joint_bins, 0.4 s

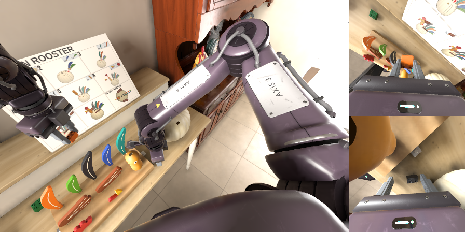R joints 107 12 -127 111 -55 -1 102, 402 -47 23, 10 -2 -100, 99 -12 10, 74. L joints 138 39 -129 110 -73 31 -146, 461 207 236, 0 -1 -100, 88 -47 0, 30. Torso joints 680. Base. Camera 129 -25 607, 61 -22 -76, -34 -94 0

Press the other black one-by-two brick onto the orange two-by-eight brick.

126 128 127 128 129 124 128 172 128 128 128 128 128 128 128 0 128 128 128 128
